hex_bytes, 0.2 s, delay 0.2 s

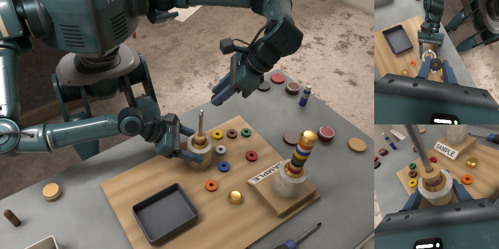R 33 715 543, 85 53 0, 0 -1 -100, 71. L 76 528 561, -56 82 6, 11 0 99, 29. Base. Camera 784, 0 75 66, 100 0 0

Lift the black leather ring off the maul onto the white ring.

80080080080080080070B69181F9A28727ED76DFF8800800800
